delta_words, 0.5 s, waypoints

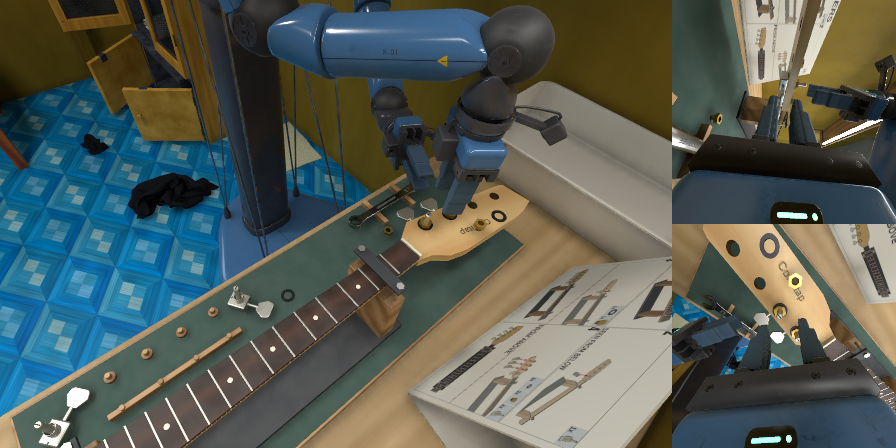R 193 406 387, 0 100 0, 4 0 -100, 40. L 183 478 492, 19 0 -98, 0 -100 0, 20. Base. Camera 605, 4 78 62, 100 -6 0

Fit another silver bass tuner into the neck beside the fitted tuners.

R left 105 down 2 near 32 ccw 4 L right 15 up 8 away 68 ccw 5 B500500500
